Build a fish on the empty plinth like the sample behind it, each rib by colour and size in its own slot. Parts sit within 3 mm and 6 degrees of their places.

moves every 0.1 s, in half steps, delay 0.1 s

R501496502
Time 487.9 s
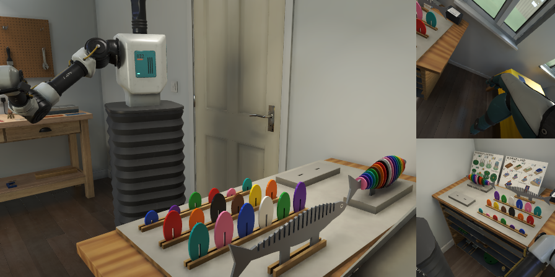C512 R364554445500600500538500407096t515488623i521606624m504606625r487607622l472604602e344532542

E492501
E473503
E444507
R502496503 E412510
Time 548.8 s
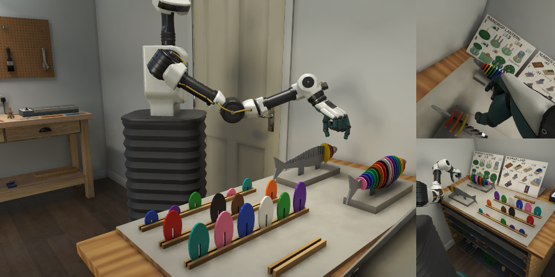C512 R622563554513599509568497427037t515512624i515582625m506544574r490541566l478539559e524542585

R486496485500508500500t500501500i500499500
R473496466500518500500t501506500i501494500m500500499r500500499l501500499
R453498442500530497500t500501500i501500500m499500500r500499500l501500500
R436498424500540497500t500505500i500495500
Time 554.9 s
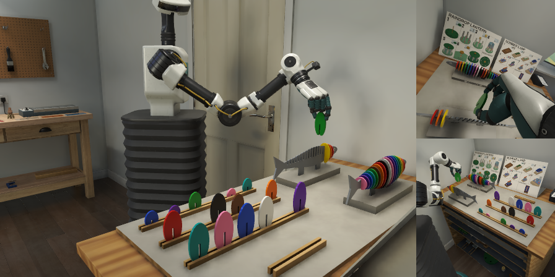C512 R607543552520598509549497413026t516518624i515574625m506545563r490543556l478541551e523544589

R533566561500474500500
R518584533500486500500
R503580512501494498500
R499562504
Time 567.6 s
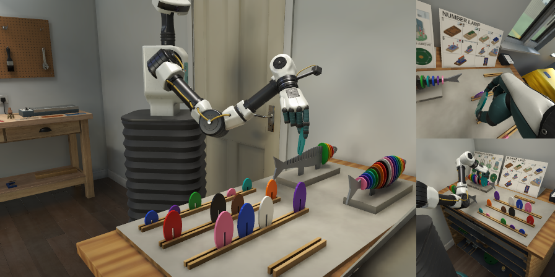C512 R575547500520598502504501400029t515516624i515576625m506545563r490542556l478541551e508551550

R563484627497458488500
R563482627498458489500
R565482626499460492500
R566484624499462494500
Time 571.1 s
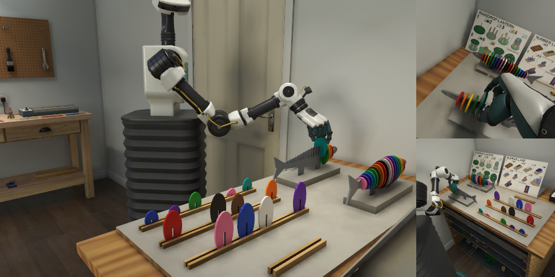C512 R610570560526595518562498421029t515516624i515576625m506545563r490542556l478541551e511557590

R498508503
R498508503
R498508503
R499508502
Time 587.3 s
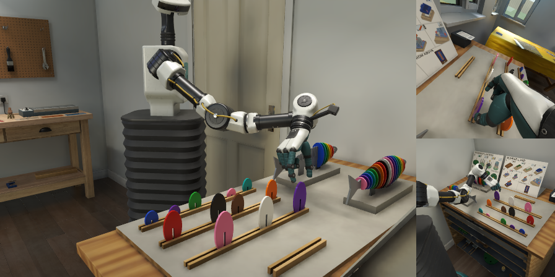C512 R566575471517596476422498438039t515509625i515583625m506543574r490540566l478539560e511544543

R496544505
R498536503t499504500i500495500
R498528503
R498520503t500504500i501495500
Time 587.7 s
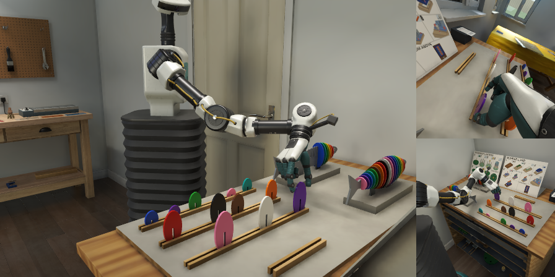C512 R566584471517596476422498438037t515511625i515581625m506543574r490540566l478539560e511545545

R498510503t500504500i500495500
Ri500499500
Rt500501500i500497500
Rt500506499i501493499m500500498r500500498l501501498
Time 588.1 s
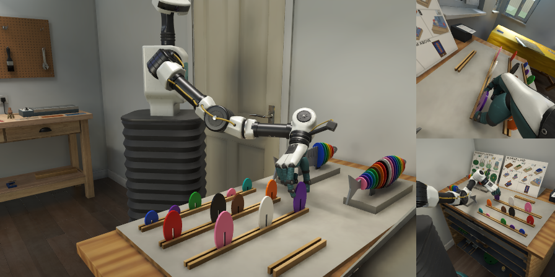C512 R566587472517596476422498438033t515513625i515579625m506543574r490540566l478539560e511546545

Rt500510499i501488499m500500497r500500497
Rm500500497l501501497
Rt500512499i501487499m500500497r500500497
R499486502m500500497r500500497l500500498
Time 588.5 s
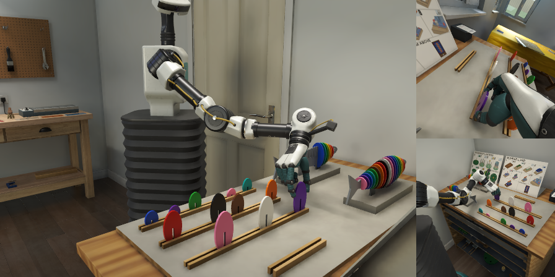C512 R565587472517596476422498438031t515514624i515577625m506543571r490540563l479540557e511546545

R499470502m500500497l500500498
R501444508500498500500m500500497r500500497l500500498
R506420519500492500500
R515414541500480500500m500500497r500501497l500501498
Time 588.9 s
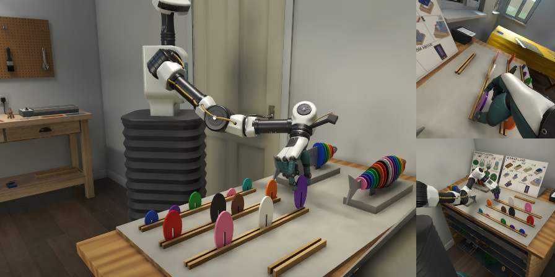C512 R566577473517596477423498436031t515514624i515577626m506544567r490540560l479540554e511545544

R527426569500464500500
R536440593500452500500m500500497r500501498l500501498
R542446602500444500500
R544448606500442500500m500501498r500501498l500501498
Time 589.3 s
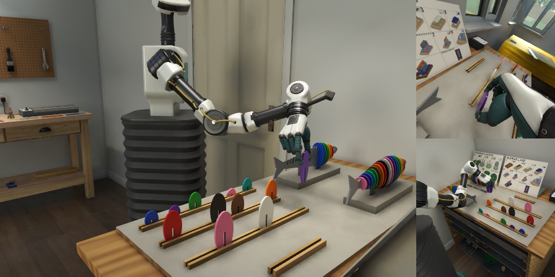C512 R574564490524596483447498415031t515514624i515577626m506544564r490541558l478541552e509551551

R547448608500440500500
R546448607500442500500
R548448608500442500500
R546448607500442500500
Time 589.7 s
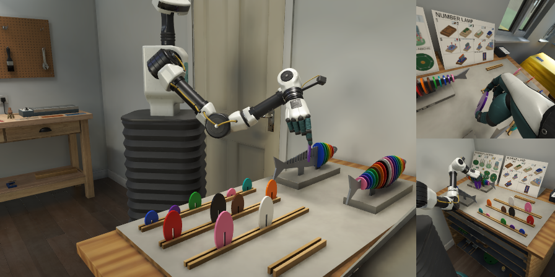C512 R584554512528596494486498401032t515514624i515577626m506545563r490542556l478542551e512554564

R546448607500442500500
R548448608501440498500
R549448607501440498500
R547460603500444500500
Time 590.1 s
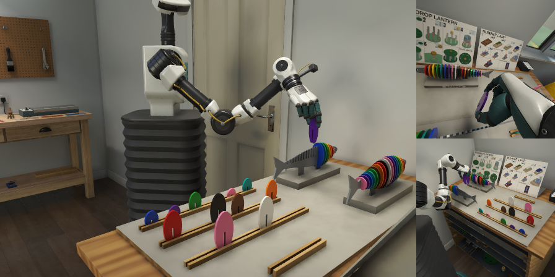C512 R594544534528596506528498404032t515514624i515577626m506545563r490542556l478542551e517551576

R543482598500448500500
R537516586500454500500
R530550568500462500500
R519574546502476501500
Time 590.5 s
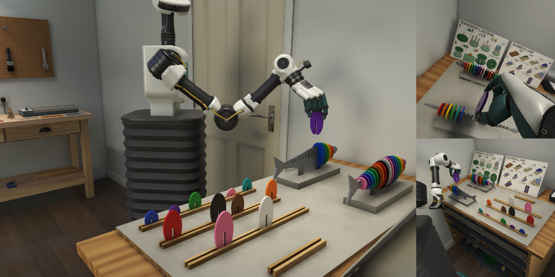C512 R602547552524596514558498418032t515514624i515577626m506545563r490542556l478542551e517551586

R508582523501488498500
R500572507
R496554502
R499528502
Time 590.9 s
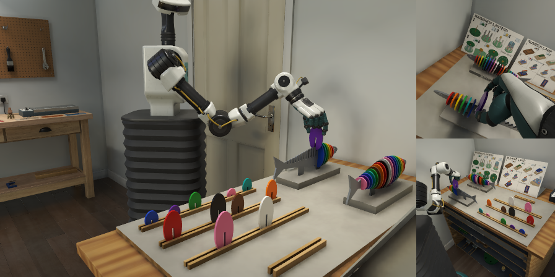C512 R604562555524596516562498422032t515514624i515577626m506545563r490542556l478542551e511558587

R499510502500500500500
hold
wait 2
R499498502t502512499r499501500
R497500500502502497500
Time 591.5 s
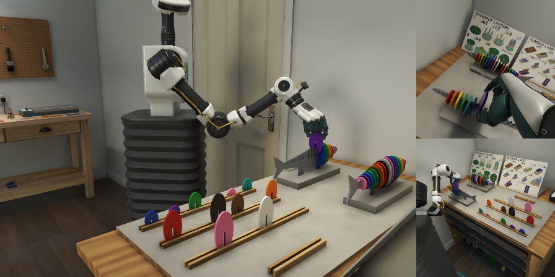C512 R604564555523596516562498422032t515514624i515577626m506545563r490542556l478542551e510558587

R497502500
R499504502
R499506502
R498508503
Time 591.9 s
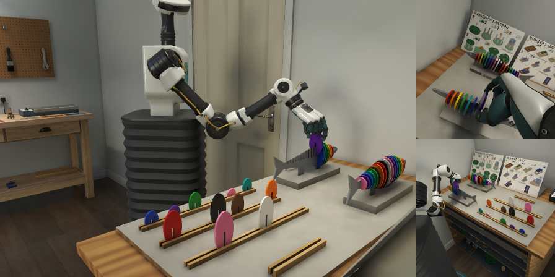C512 R604565555525595517561498421032t516514625i515577626m506545563r490543556l478542551e509559587

R498508503
R498508503
R499508502
R499508502
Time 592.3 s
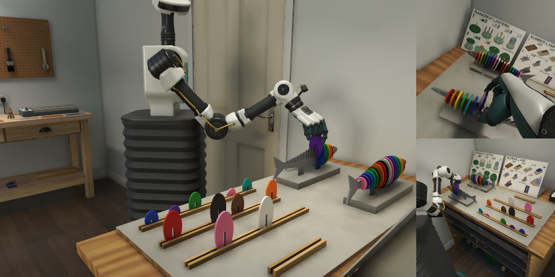C512 R604568555525595517561498421032t516514625i515577626m506545563r490543556l478542551e508560587

R499508502
R498508503
R498506503t499512498
R498506503
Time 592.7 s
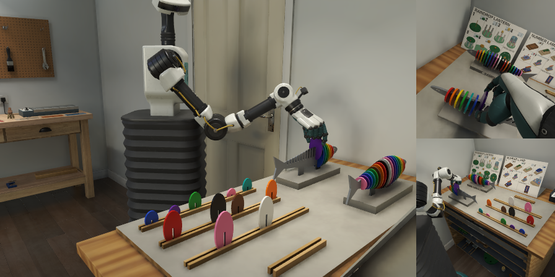C512 R604570554525595517561498421032t516514625i515577626m506545563r490543556l478542551e508561587

R498506503
R499508502
R499508502
R499508502t502512499
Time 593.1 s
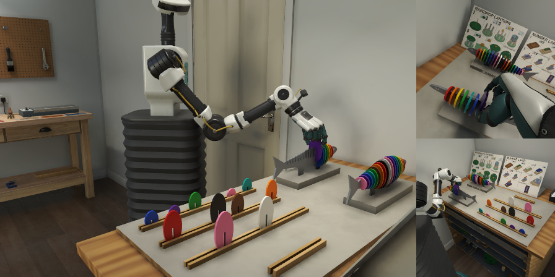C512 R604572555525595517561498421032t514514624i515577626m506545563r490543556l478542551e507561587

R498508503
R498506503
R498508503
R498508503
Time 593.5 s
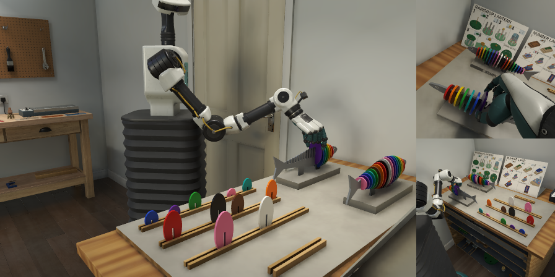C512 R604574555525595517561498421032t515514624i515577626m506545563r490543556l478542551e506562587

R499508502
R499508502
R498508503
R498508503
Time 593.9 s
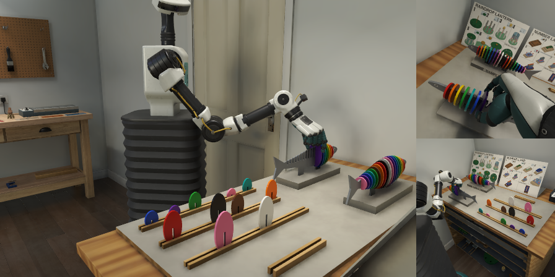C512 R604577554525595517561498421032t515514624i515577626m506545563r490543556l478542551e505563587

hold
R499500502
hold
hold
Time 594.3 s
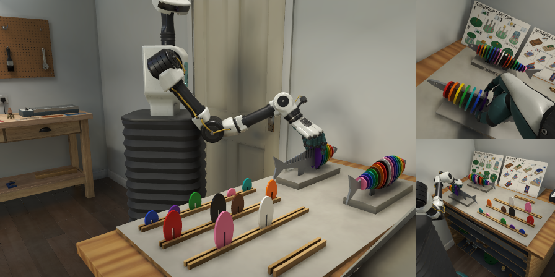C512 R604578554525595517561498421032t515514624i515577625m506545563r489543556l478542551e505563587

Rt501509499i501491498
R498496503t500503500i500497500
R498494503t500499500i500501500
R499490504t500497500i500503500
R500474503t500495500i500505500
R497452500t500494500i500507500m500499505r500499502l501498502
R490426493498502499500t500497500i500505500m500500506r500498506l500499503
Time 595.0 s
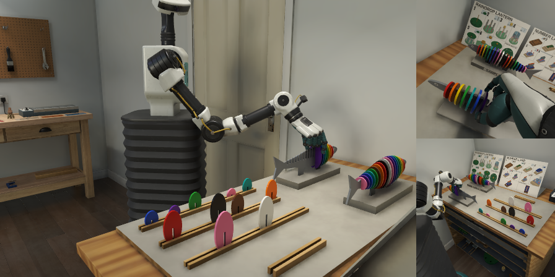C512 R604575555525595517561498421038t515510624i515581626m506545563r490543556l478542551e506562587

R483412483500506500500t500499500m500500506r500499504l501498506
R466420458500516500500t500501500m500500506r500499503l500499503
R448442435499524502500t500502500m500499505r500499506l501499505
R431472411500530503500t500506500i500495500r500499504
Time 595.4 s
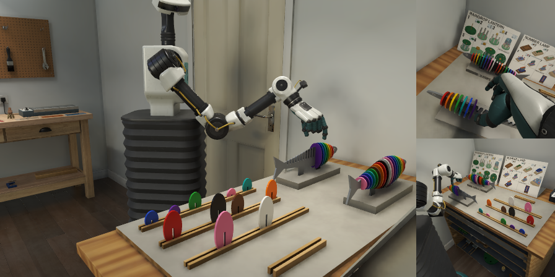C512 R599560548526595515555498417041t515508624i515585626m506544571r490541561l478540556e509560582

R422488397500536503500t500501500i501500500m500500502r500500504
R415500392500538503500t500504500i500496500m500501500r500500501
R415500392500540503500t500498500i500502500m500500501l500500501
R415500392500540503500
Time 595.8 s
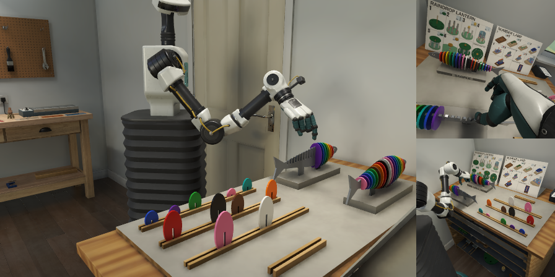C512 R583558526528596509532499405036t515512624i515582626m506544574r490540566l479539559e501563564

R415498392499538504500
R414498391498538503500
R415498389499540502500
R415500392500540503500
